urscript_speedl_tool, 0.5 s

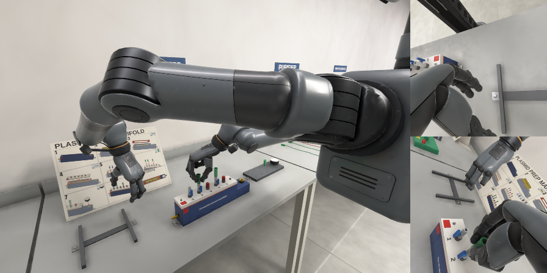R -28 342 586, -9 100 0, -99 -9 10, 5, tips 16 37 123, 24 56 123, 6 61 123, -14 43 56. L -283 358 545, -38 90 22, -84 -44 31, 72, tips 17 -2 124, 28 -91 125, 6 -91 125, -13 -41 67. Base. Camera 491, -1 30 95, 100 2 0

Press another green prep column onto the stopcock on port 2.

speedl(in_tool([-0.007, 0.003, -0.086, 0.00, 0.00, 0.00]), a=5) # right
rq_move(197) # right
set_thumb([0.000, -0.017, 0.003]) # right
set_index([0.003, 0.018, 0.002]) # right
set_middle([0.000, 0.016, 0.003]) # right
set_ring([0.000, -0.001, 0.009]) # right
speedl(in_tool([0.000, 0.000, 0.000, 0.00, 0.00, 0.00]), a=5) # left
rq_move(63) # left
set_thumb([0.000, 0.000, 0.000]) # left
set_index([0.000, 0.000, 0.000]) # left
set_middle([0.000, 0.000, 0.000]) # left
set_ring([0.000, 0.000, 0.000]) # left
set_base([0.000, 0.000, 0.000])
